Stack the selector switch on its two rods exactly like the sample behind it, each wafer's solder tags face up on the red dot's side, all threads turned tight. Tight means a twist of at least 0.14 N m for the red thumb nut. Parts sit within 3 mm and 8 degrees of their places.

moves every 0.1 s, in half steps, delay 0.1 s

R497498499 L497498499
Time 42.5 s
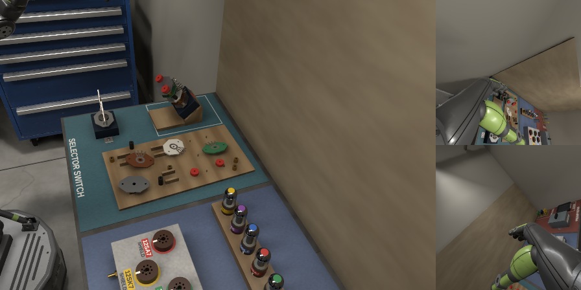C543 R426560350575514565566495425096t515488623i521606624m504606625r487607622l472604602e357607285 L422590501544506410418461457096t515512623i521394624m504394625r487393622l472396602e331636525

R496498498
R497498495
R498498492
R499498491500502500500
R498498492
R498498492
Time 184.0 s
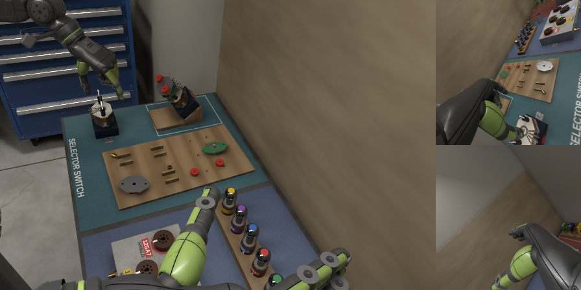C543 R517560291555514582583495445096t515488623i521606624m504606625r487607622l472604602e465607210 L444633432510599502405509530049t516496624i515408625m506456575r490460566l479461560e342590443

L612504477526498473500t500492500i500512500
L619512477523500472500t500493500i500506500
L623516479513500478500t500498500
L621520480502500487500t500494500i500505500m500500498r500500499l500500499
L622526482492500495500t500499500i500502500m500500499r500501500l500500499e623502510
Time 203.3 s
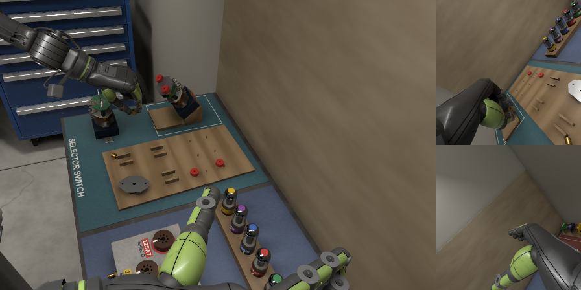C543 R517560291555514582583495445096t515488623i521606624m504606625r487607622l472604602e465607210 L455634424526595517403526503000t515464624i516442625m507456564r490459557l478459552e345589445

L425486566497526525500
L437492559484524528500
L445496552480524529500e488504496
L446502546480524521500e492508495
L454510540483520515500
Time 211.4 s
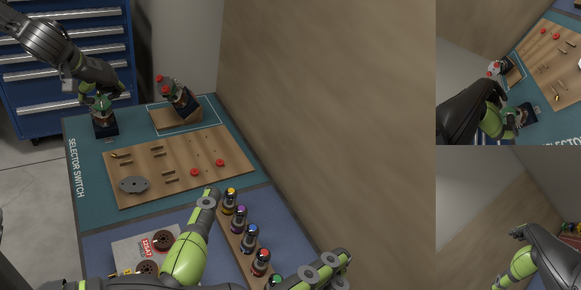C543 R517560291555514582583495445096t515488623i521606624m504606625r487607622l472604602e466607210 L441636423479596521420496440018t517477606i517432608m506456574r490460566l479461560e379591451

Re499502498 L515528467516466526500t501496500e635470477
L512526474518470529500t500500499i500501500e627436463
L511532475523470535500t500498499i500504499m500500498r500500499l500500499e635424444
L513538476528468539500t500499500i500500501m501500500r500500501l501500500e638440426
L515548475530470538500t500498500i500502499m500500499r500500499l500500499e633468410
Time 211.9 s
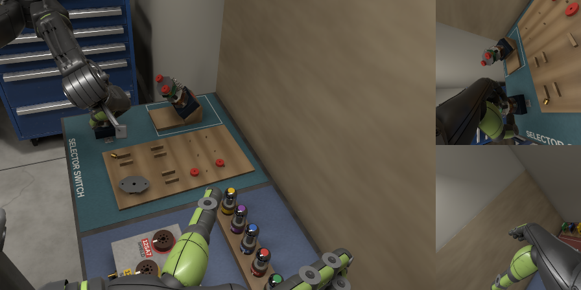C543 R517560291555514582583495445096t515488623i521606624m504606625r487607622l472604602e465607210 L444644416448581527445492417014t517474605i517435607m506457573r490460565l479461559e416578439

L514558473529476532500t501499501i500499500m500500501r500500501l500500501e616496406
L508560479524484521500t500499501e591508415
L502554485516490511500e563516434
L499542494507494503500e532516464
L497528499502498499500
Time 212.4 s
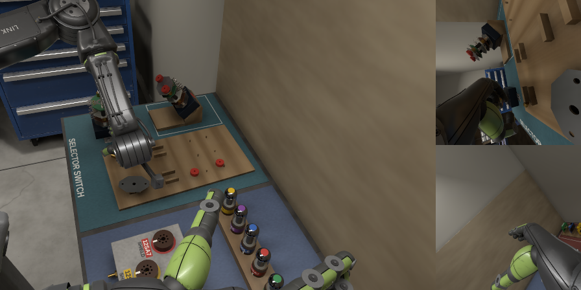C543 R517560290555514582583495445096t515488623i521606624m504606625r487607622l472604602e465607210 L446658411427561531462501408012t517473607i518434607m506457574r490460566l478461560e437580420

hold
L498502501
hold
hold
hold
hold
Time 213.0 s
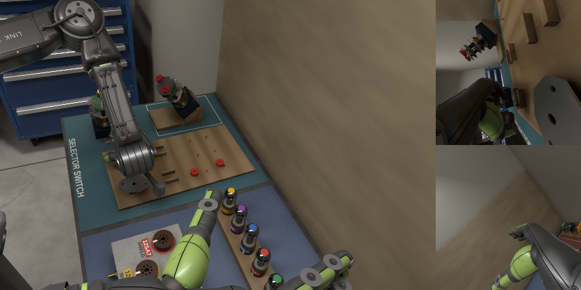C543 R517560291555514582583495445096t515488623i521606624m504606625r487607622l472604602e465607210 L446661411427561531462501408012t517473607i518434607m506457574r490460566l478461560e438581419

L497498502
L495498503
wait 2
L498500501
L497508502
L496516500500498500500
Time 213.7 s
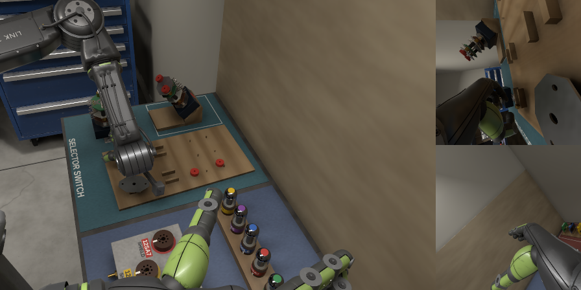C543 R517560291555514582583495445096t515488623i521606624m504606625r487607622l472604602e465607210 L446661411427561531462501408012t517473607i518434607m506457574r490460566l478461560e437581420

L496520500
L497518499
L498514501
L498508501500500500500
L498504501
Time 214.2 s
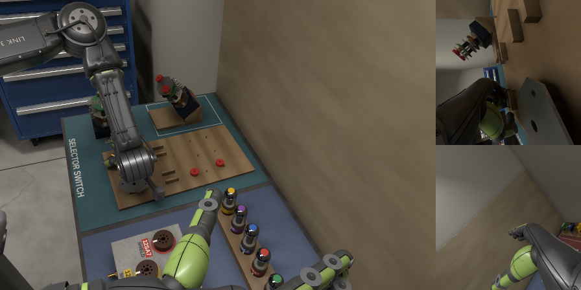C543 R517560291555514582583495445096t515488623i521606624m504606625r487607622l472604602e465607210 L446666411427561530463501407012t517473607i518434607m506457574r490460566l478461560e438585419

L497502499
hold
L497500502
L497500502t501501500
hold
Lt501496500i500505500
hold
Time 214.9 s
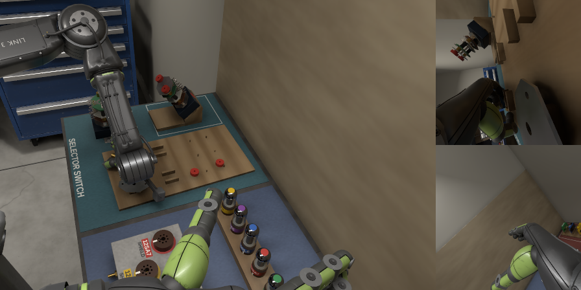C543 R517560291555514582583495445096t515488623i521606624m504606625r487607622l472604602e465607210 L446666411427561530463501407011t517472606i517435608m506457574r490460566l478461560e438585419

Lt501496500i501505500
Lt501497500i501505500
Li501505500
Lt500498500i500505500
Lt500497500i500505500
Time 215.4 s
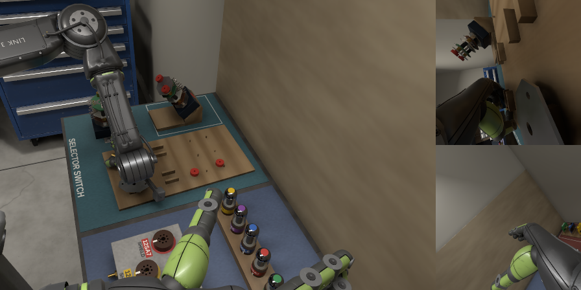C543 R517560291555514582583495445096t515488623i521606624m504606625r487607622l472604602e466607210 L446666411427561530463501407003t517467606i518442608m506457574r490460566l478461560e438585419

Lt500497500i500505500
Lt500500499i500502499r500500499l500500499
Lt501498498i501503498m500500497r500500497l501500497
hold
Lt501496498i501504498m500500497r500500497l501500497
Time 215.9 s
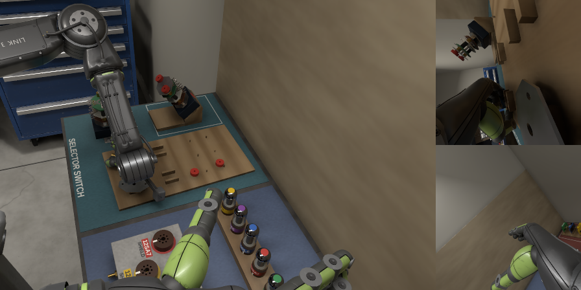C543 R517560291555514582583495445096t515488623i521606624m504606625r487607622l472604602e466607210 L446666411427561530463501407001t518466606i519443608m506457572r490460564l479461558e438585419

Lt500497499m500500497r500500497l500500497
Lm500500497r500500497
Lm500500497r500500497l500500498
Lt501496499i501505498m500500497r500499497l500499498
Lt501495498i501506497m500500497l501499498
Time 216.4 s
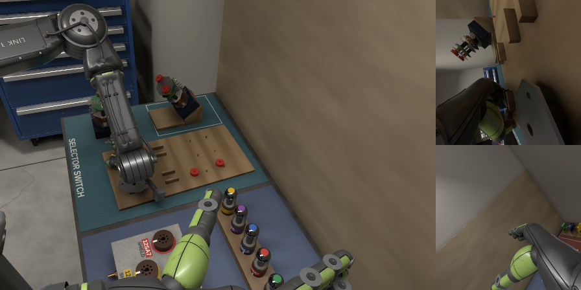C543 R517560291555514582583495445096t515488623i521606624m504606625r487607622l472604602e465607210 L446666411427561530463501407001t517466606i519443608m507456567r490460559l479460554e438585419

L497498499m500500497r500499498l500499498
L496496500r500499498l500499498
L497492502t500496498m500499498
L497488502t500497499i500504499m500499499r499499499
L497482502t500498499i500503499m500499501r499499501l500500501
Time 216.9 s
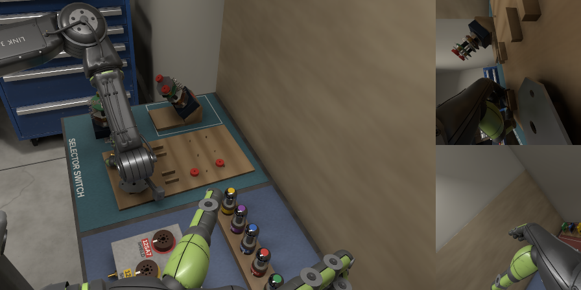C543 R517560291555514582583495445096t515488623i521606624m504606625r487607622l472604602e465607210 L445665411427561530463501407001t518466606i519444608m507456564r490458557l478459551e438584419

L498472501m500500503r500500502l500500502
L500460500499500498500r500500502
L508446502489502493500m500501502r500500502l501501502
L520436502475506485500
L537442503457510472500e437440550
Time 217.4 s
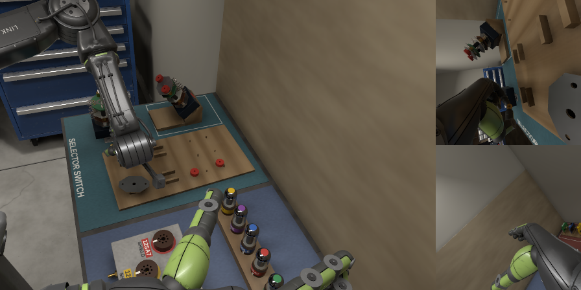C543 R517560291555514582583495445096t515488623i521606624m504606625r487607622l472604602e465607210 L448654411431568526461495408001t518466606i518444608m507456567r490458560l479460554e432575424

L551458504446514460500t500497499
L559472504442518454500t500498499
L560482503441522449500
L560492503442524446500t500497499i501504498
L559502502445524444500t500496498m500499499r500500499l500499499
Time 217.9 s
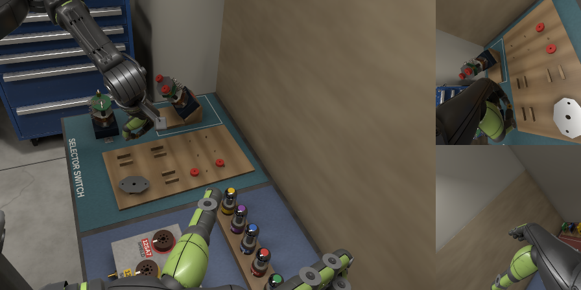C543 R517560291555514582583495445096t515488623i521606624m504606625r487607622l472604602e465607210 L465648410468594491438472427001t518466606i519444608m507456567r490458560l479460554e407572442

L558512503449524442500i501505497m500499498r500500498l500499498e409552543
L559520502451524438500t500495498m500499498r500499497e413554534
Re500498500 L559534502455524436500i501506497m500500498l500499498e432562522
L553548503460522438500m500500498r500499498e455570515
L542556503470514450500e481560504
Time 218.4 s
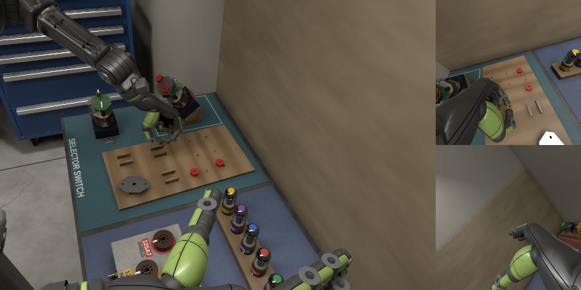C543 R517560291555514582583495445096t515488623i521606624m504606625r487607622l472604602e465607210 L483655408513587453412488455001t517466607i519444608m507455564r490457557l478458552e388587450

L526564501479508466500
L511552498489504481500
L501536497496502493500
L496520498i501505497
Lt500497498i500503498
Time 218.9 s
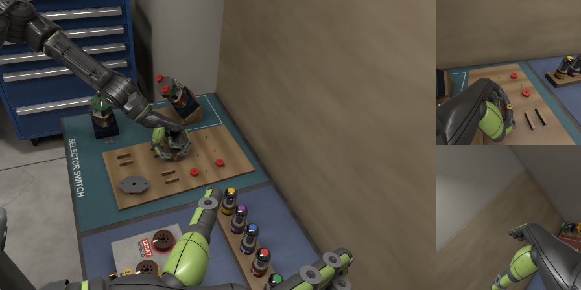C543 R517560291555514582583495445096t515488623i521606624m504606625r487607622l472604602e465607210 L487665408524579444409499459001t517466607i519444608m507455563r490457556l478458551e388596449

Lt500498499m500500502r500501502l501501501
Lm500500503l501501502
Lr500501503
Lm500500502l500501502
L499498498
L501498497
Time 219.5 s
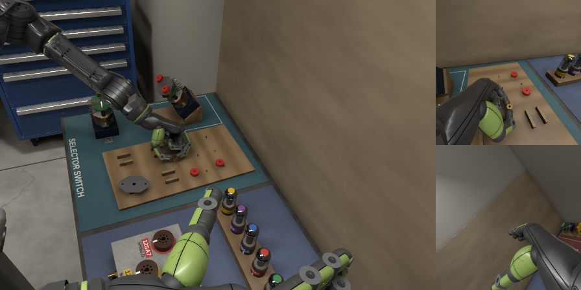C543 R517560291555514582583495445096t515488623i521606624m504606625r487607622l472604602e465607210 L487666408524579444409499459001t517466607i519444608m507456566r490458560l478460554e388596449

hold
hold
hold
L497502499
L498506497501500497500
L498506497
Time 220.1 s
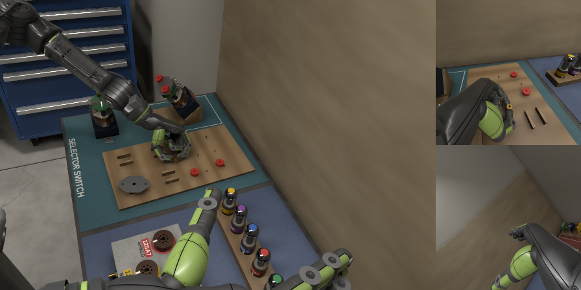C543 R517560291555514582583495445096t515488623i521606624m504606625r487607622l472604602e465607210 L487667408524579444409499459001t517466607i519444608m507456567r490458560l478460554e388597449

L497506499
L498504501
L497504499t501497498
hold
Lt501496498i501504498m500500499r500500499l500499499
